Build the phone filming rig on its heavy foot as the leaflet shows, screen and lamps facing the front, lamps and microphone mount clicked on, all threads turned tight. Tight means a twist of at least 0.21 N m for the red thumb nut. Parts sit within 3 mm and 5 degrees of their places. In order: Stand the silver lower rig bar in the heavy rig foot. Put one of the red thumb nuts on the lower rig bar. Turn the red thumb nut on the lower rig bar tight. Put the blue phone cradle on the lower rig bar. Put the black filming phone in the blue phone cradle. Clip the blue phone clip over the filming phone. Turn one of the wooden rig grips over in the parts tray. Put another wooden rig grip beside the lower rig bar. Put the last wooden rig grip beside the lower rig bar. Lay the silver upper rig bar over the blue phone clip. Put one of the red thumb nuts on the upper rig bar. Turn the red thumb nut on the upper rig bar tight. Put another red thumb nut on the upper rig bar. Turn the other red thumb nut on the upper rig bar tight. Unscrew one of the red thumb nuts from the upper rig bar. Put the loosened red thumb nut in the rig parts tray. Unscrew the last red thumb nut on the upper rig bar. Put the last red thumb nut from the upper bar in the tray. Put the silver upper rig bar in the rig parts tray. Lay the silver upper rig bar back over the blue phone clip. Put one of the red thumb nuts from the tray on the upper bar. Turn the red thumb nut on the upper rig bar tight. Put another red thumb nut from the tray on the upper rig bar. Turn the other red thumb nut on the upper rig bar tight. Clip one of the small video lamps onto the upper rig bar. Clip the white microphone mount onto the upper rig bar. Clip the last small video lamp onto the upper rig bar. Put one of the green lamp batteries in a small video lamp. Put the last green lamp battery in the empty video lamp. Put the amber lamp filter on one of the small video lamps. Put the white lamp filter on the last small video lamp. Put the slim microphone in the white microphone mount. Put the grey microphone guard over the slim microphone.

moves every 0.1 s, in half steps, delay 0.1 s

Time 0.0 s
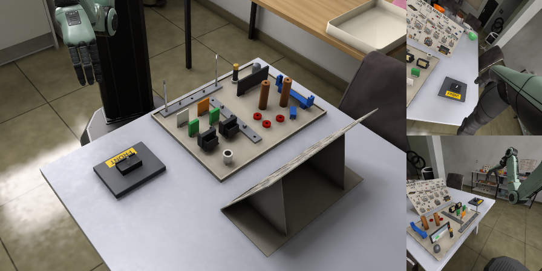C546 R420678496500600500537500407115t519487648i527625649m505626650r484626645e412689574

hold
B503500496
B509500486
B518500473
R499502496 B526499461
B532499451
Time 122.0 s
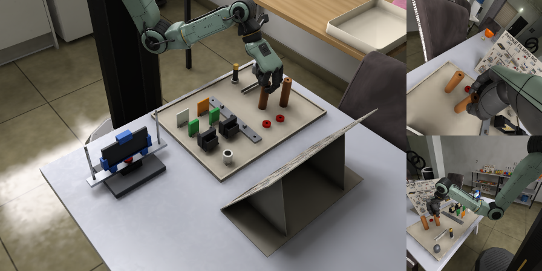C546 R554725533498600502563502423020t520537648i531577650m508575650r486550570e460706577

R498456500e504460499
R498446500e506456497
R500450500e506456497
R500458500e504458499
R500460500e502460500
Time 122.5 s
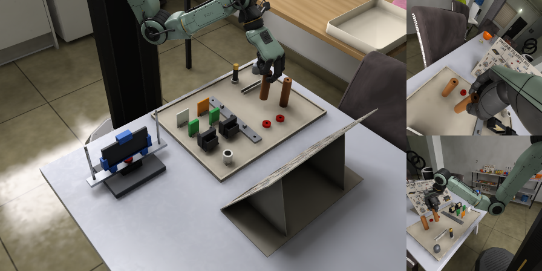C546 R554713533499600502563502423020t520537648i531577650m508575650r486551568e460696577

R500462500e500460500
R500462500e500460500
R500462500e500460500
R500460500e500460500
R500460500e500460500
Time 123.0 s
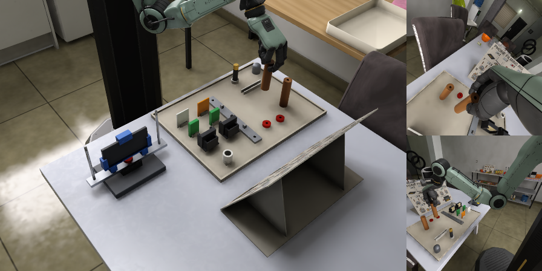C546 R554702533498600502563502423020t520537648i531577650m508575650r486551568e460685577

R498460500e500460500
R498460500e500460500
R500460500e502460500
R500466500e500462500
R500476500e496464501
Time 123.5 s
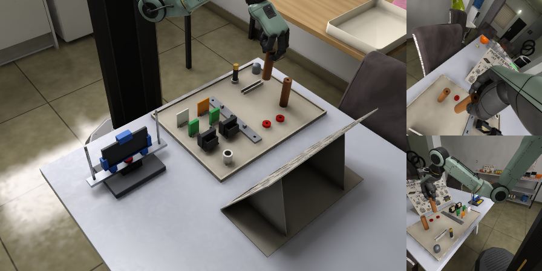C546 R554691533498600502563502423020t520537648i531577650m508575650r486551568e460673577

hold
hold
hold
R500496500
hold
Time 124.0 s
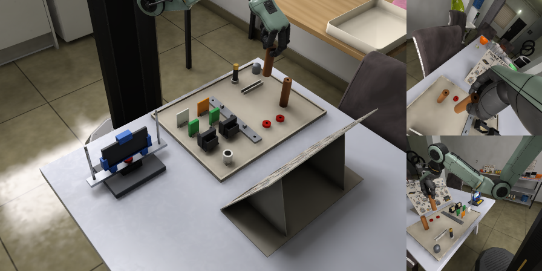C546 R554688533498600502563503423020t520537648i531577650m508575650r486551568e460669577

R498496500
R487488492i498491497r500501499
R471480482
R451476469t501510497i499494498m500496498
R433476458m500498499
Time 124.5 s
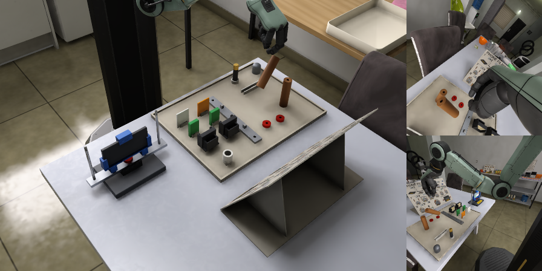C546 R551686532499600502563502423001t520549645i529569648m508569648r486552567e458669577

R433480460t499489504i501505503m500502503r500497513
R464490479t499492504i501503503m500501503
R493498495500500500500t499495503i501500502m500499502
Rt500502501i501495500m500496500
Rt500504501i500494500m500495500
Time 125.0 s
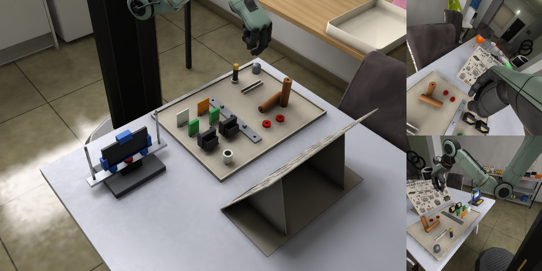C546 R539682524499600502563502423008t519543648i530572650m508568650r486549579e452671575

Rt500505500i500494500m500495500
Rt500505500i500494500
Rt500501501i500500501m500497499
Rt499485503i500519504m499491490
Rt500472503i496540503m498484468
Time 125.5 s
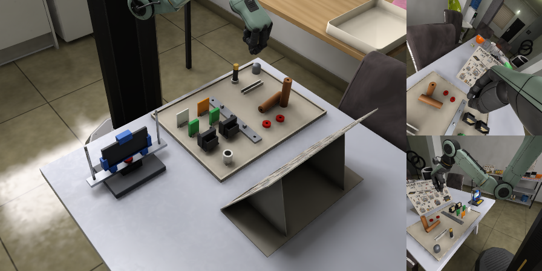C546 R539682524499600502563502423000t519548649i531564651m508562650r486549580e453671575

Rt500450499i493546499m499490451
Rt502462498i491537495m501501456
Rt501472496i494523495
Rt500485496i495511496
Rm501501498
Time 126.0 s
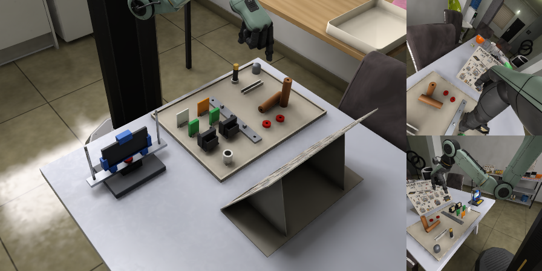C546 R539682524499600502563502423071t520496650i522621650m507551592r486549580e453671575

hold
Rt500498500
Rt500503501i500499500
R502506502503498495500t500510501i500496500
R509514503507498491500t500513501i500494500
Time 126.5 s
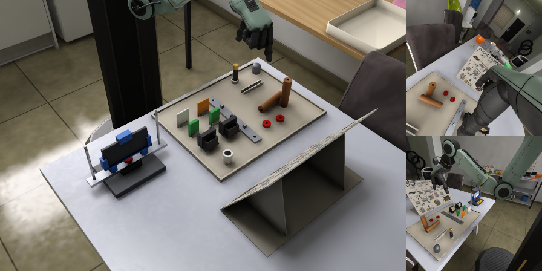C546 R540682524500600502564502423077t520489648i520618651m508552590r486549580e453671575

R515538504512496486500t500512500i500495499
R519568505519494479500t500511500i500495498
R523588507522494474500t500511500i500494499
R526598508522494474500t500511500i500492500
R526604508520494475500t500511500i500491500
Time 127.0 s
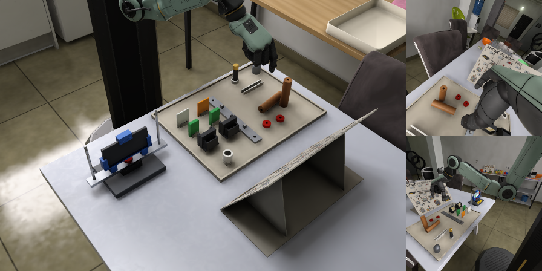C546 R546698527516597518568503426051t520509649i520607650m508552590r486549580e445674576

R524606509520494475500t500511500i500490500
R521606507520494475500t500510500i500490500
R521606505521496477500t500509500i500489500
R519596505517498481500t500501500i500489500
R515584504514498484500t500502500i500495500
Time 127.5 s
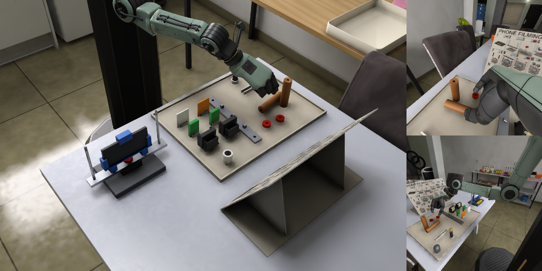C546 R553727530533586538573503431028t520525649i520590650m508552590r486549580e440675577

R509564503508498489500t500502500i500497500
R504544501
R502522500i500495499m500500499r500500499
Rt500499500i499500500r500499500
Rt500501500i500499500
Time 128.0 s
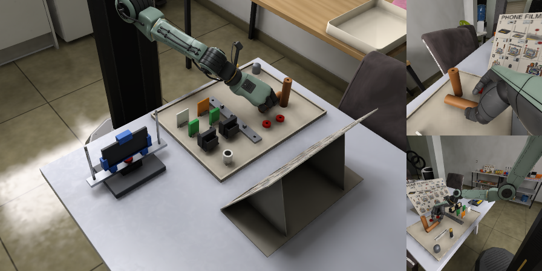C546 R555739530538582543574502432023t520526649i520584650m508552589r486549580e442674574

R500500500500500500500i500501500
hold
hold
R500510502
R500522502500502500500
R498530502
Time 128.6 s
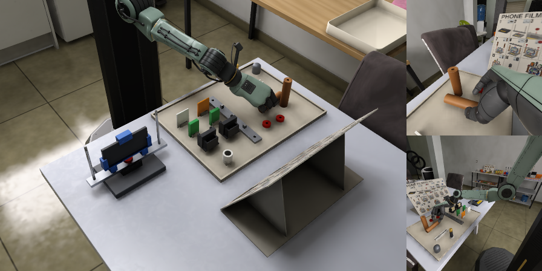C546 R555741530538582543573502432022t520527649i520585650m508552589r486548580e442674574

R500530502
R500526500
R500518500
R498510500
hold
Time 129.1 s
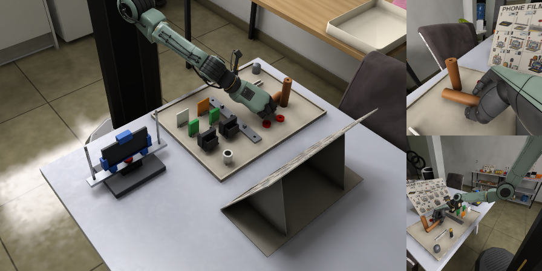C546 R555748531538582543573502432022t520527649i520585650m508552589r486548580e444673573

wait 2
Rt500502500i500499500
Rt500505500i500497500
hold
Rt499504500i500497500
Rt499504500i500497500
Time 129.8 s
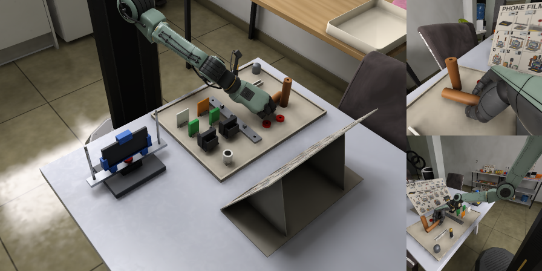C546 R555748531538582543573502432017t520531649i520583650m508552589r486548580e444673573

Rt500504500i500497500
Rt500504500i500496500
Rt500504500
Rt500501500i500499500
Rt501509498i501492498m500500498r500501498
Rt502516495i503484496m500500496r500500496
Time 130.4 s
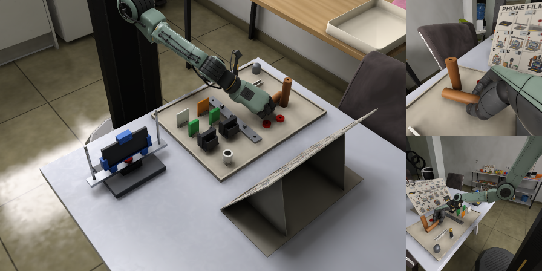C546 R555748531539582543573502432011t519535649i520580650m508552589r486548580e444673573

Rt502519493i503481494
Rt502518494m500500496r500500496
Rt502519494i503480494m500500496r500500497
Rm500500496r500500497
Rm500500496r500501497
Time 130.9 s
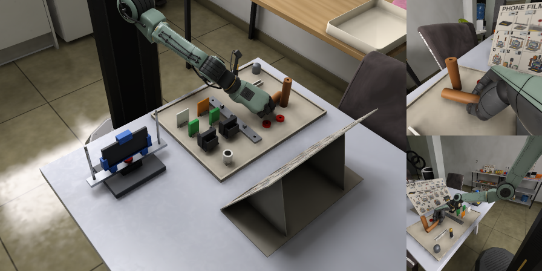C546 R555748531538582543573502432009t520537648i521578650m508552582r486548574e444673573

hold
R500492500m500500496r500501497
R500474500
R500450500m500501498r500501497
R500426500
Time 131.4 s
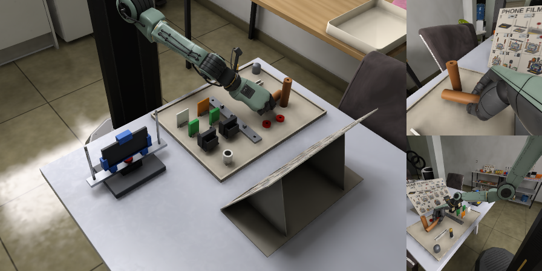C546 R555744531539582543573502432009t519537648i521578650m509552577r486550570e443674573

R500408500
R500396500m500501499r500502499
R503394504496500503500
R506396513489500510500
R512406523483500519500
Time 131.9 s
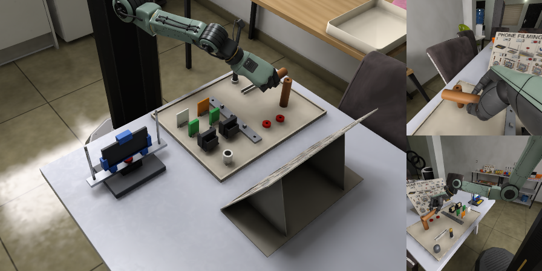C546 R555717531537584540572501431010t519537648i521578650m508554576r486552567e440675576

R516422528477502524500
R517440530473502524500
R517454530474502526500
R517458530474502526500
R517464532474502526500
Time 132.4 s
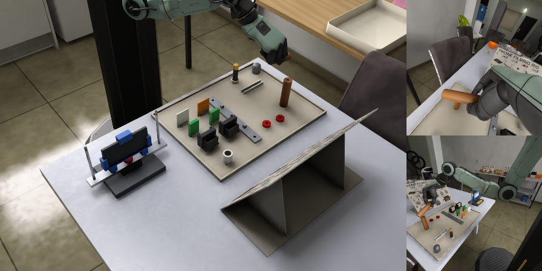C546 R558700538518597518570500429010t519537648i521578650m508554576r486552567e447673578

R517468532474502528500
R517472532472502529500
R517476532474502528500
R517480532474502528500
R517480532474502528500
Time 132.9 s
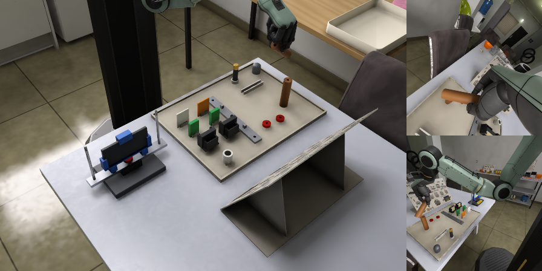C546 R561692545493599493568500427010t519537648i521578650m508554576r486552567e462669582

R517482532474502528500
R517484530474502526500
R515488530474504526500
R515490530474504528500
R515490530476502528500
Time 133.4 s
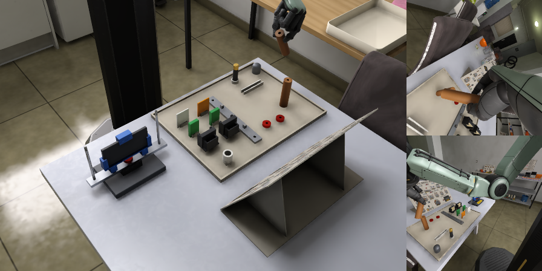C546 R565688552467589469566498425010t519537648i521578650m508554576r486552567e477661590

R517494530476502528500
R514498528476502528500
R514500528478502526500
R512504524479502523500
R511506521483502519500
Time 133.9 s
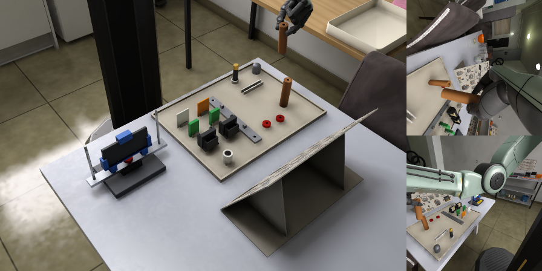C546 R568686559445569452564498423010t519537648i521578650m508554576r486552567e491649598

R506510513490502514500
R503512508495500507500t503519494
R501508504496500503500
hold
hold
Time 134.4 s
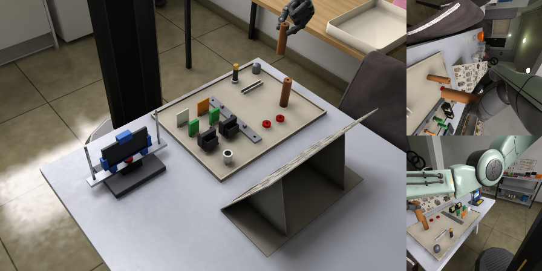C546 R569688562438558447564498423010t520537648i521578650m508554576r486552567e498641602

R500500500502500500500
hold
R500500498
R498508498e498510500
R498520500e500522500
